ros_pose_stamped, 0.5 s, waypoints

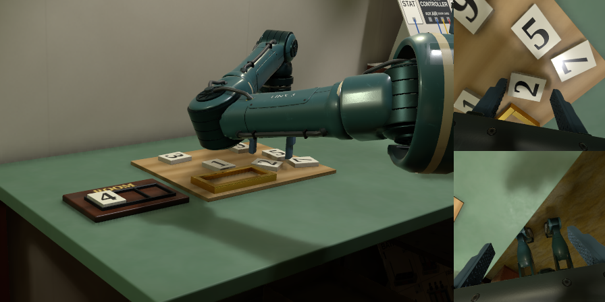R 416 4 280, 0 0 -100, 0 -100 0, 110. L 485 380 44, 0 0 -100, -36 -93 0, 66. Base. Camera -773 468 385, 96 0 -27, 1 -100 5
right_pose: {position: {x: 0.4164, y: 0.0038, z: 0.2804}, orientation: {x: -1.000, y: 0.000, z: 0.000, w: 0.000}}
right_gripper: {position: 0.1100}
left_pose: {position: {x: 0.4851, y: 0.3801, z: 0.0437}, orientation: {x: -0.984, y: 0.181, z: -0.001, w: 0.001}}
left_gripper: {position: 0.0658}
base: {forward: 0.0000, left: 0.0000, turn_left: 0.000}

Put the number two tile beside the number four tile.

right_pose: {position: {x: 0.4164, y: 0.0038, z: 0.2803}, orientation: {x: -1.000, y: 0.000, z: 0.000, w: 0.000}}
left_pose: {position: {x: 0.4817, y: 0.3860, z: 0.0312}, orientation: {x: -0.983, y: 0.181, z: -0.002, w: 0.000}}
